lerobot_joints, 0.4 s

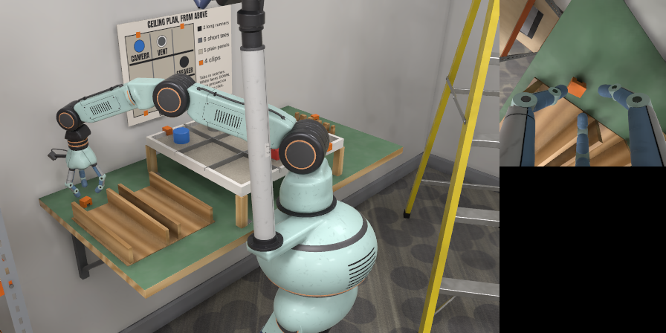R joints -30 63 44 -4 68 109, 586 348 52, 0 -1 -100, 22 -98 1, 54, tips 0 -35 147, 30 18 147, -31 17 147. Torso joints 303. Base. Camera -815 957 891, 64 -61 -47, -69 -73 0
{"j1.pos": -30.5, "j2.pos": 63.2, "j3.pos": 44.3, "j4.pos": -4.0, "j5.pos": 67.7, "j6.pos": 109.3, "grip.pos": 38, "thumb_x.pos": 0.0, "thumb_y.pos": -34.7, "thumb_z.pos": 146.7, "index_x.pos": 30.3, "index_y.pos": 17.9, "index_z.pos": 146.9, "middle_x.pos": -30.6, "middle_y.pos": 17.3, "middle_z.pos": 146.6, "t1.pos": 302.8, "forward.pos": 0.0, "left.pos": 0.0, "turn_left.pos": 0.0}

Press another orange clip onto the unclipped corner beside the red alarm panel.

{"j1.pos": -31.0, "j2.pos": 64.4, "j3.pos": 44.6, "j4.pos": -4.2, "j5.pos": 66.2, "j6.pos": 109.9, "grip.pos": 38, "thumb_x.pos": 0.0, "thumb_y.pos": -35.5, "thumb_z.pos": 146.7, "index_x.pos": 30.6, "index_y.pos": 17.8, "index_z.pos": 146.8, "middle_x.pos": -30.8, "middle_y.pos": 17.3, "middle_z.pos": 146.3, "t1.pos": 302.7, "forward.pos": 0.0, "left.pos": 0.0, "turn_left.pos": 0.0}
